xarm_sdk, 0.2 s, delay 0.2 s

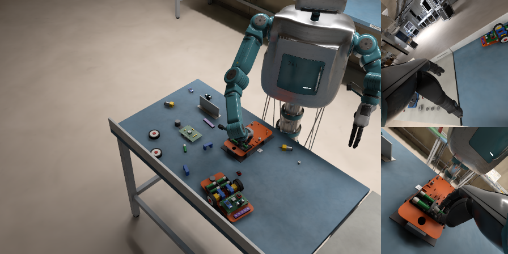R 441 -164 70, -7 -7 -99, -91 42 4, 8, tips 16 37 123, 24 60 125, 6 60 125. L 467 279 327, 0 0 -100, -100 0 0, 96, tips 15 12 123, 21 -106 124, 4 -106 125. Base. Camera 1696 93 1389, -66 -28 -69, -39 92 0
right.set_servo_cartesian([440.9, -164.4, 69.5, 177.9, -5.5, -114.5])
right.set_gripper_position(68)
right.move_thumb(15.6, 37.2, 122.8)
right.move_index(23.7, 59.8, 124.8)
right.move_middle(6.5, 60.0, 124.8)
left.set_servo_cartesian([467.3, 279.3, 326.9, -180.0, 0.0, -90.0])
left.set_gripper_position(850)
left.move_thumb(15.2, 12.0, 123.1)
left.move_index(21.2, -105.7, 124.2)
left.move_middle(4.1, -106.2, 125.3)
base.move(0.0, 0.0, 0.0)

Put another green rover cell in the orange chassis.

right.set_servo_cartesian([442.5, -163.7, 63.4, 178.0, -9.5, -114.6])
right.set_gripper_position(0)
right.move_thumb(16.6, 46.8, 119.3)
right.move_index(22.7, 54.0, 122.9)
right.move_middle(5.9, 56.0, 123.3)
left.set_servo_cartesian([467.0, 279.4, 327.2, -180.0, 0.0, -90.0])
base.move(-0.1, -0.2, 0.0)
